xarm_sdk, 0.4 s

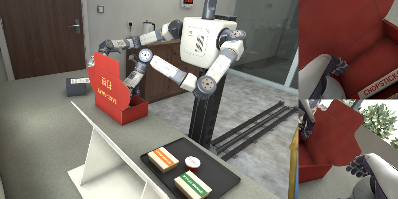R 636 -271 943, 36 34 -87, 65 58 50, 65, tips 15 7 124, 21 86 125, 4 86 125, -13 87 122, -27 89 109. L 603 11 894, -10 0 -99, -99 -6 10, 83, tips 15 5 124, 21 -95 126, 3 -92 126, -12 -94 123, -27 -92 108. Base. Camera 1162 823 1366, -58 -69 -44, -78 62 6
right.set_servo_cartesian([635.8, -270.6, 942.6, 150.3, -0.4, 132.3])
right.set_gripper_position(572)
right.move_thumb(15.3, 6.6, 124.4)
right.move_index(21.2, 86.0, 125.1)
right.move_middle(4.0, 86.4, 125.0)
right.move_ring(-12.6, 86.5, 121.7)
right.move_little(-27.1, 88.5, 109.1)
left.set_servo_cartesian([603.0, 10.8, 893.7, 174.0, 0.2, -86.8])
left.set_gripper_position(738)
left.move_thumb(15.1, 4.9, 124.1)
left.move_index(20.7, -95.3, 126.2)
left.move_middle(3.5, -91.6, 125.8)
left.move_ring(-12.3, -93.8, 122.8)
left.move_little(-27.4, -91.9, 108.2)
base.move(0.0, 0.0, 0.0)

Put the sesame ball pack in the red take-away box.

right.set_servo_cartesian([635.7, -270.2, 943.2, 150.3, -0.4, 132.3])
right.move_index(20.5, 86.5, 125.2)
right.move_middle(4.0, 86.3, 124.9)
right.move_ring(-12.7, 86.7, 121.7)
right.move_little(-27.0, 88.7, 109.1)
left.set_servo_cartesian([582.7, 97.8, 909.8, 180.0, 0.4, -86.8])
left.set_gripper_position(850)
left.move_thumb(15.0, 11.4, 123.2)
left.move_index(20.7, -104.1, 124.8)
left.move_middle(3.5, -104.2, 125.7)
left.move_ring(-12.3, -103.9, 121.5)
left.move_little(-27.9, -102.1, 102.9)
base.move(-0.1, 0.0, 0.0)
